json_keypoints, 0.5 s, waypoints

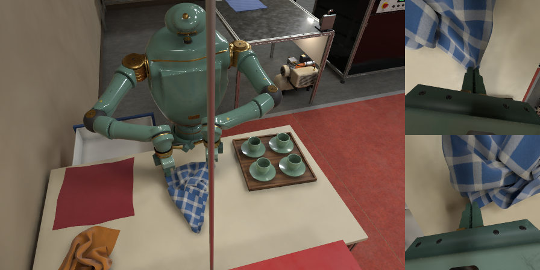R 508 -180 854, 1 0 -100, 99 15 1, 2. L 503 7 854, -1 0 -100, -97 22 1, 3. Base. Camera 1267 -184 1774, -71 14 -69, 22 97 -2
{"right": {"points": [507.6, -180.5, 973.8, 497.2, -182.0, 853.8, 519.4, -178.5, 853.9]}, "left": {"points": [503.7, 6.3, 973.7, 491.9, 9.1, 853.8, 513.8, 4.1, 853.6]}, "base": [0.0, 0.0, 0.000]}

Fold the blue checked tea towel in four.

{"right": {"points": [509.4, -194.7, 1034.4, 499.1, -196.5, 914.5, 518.9, -193.0, 914.4]}, "left": {"points": [506.5, 34.8, 1035.5, 496.7, 36.1, 915.5, 516.5, 33.3, 915.5]}}
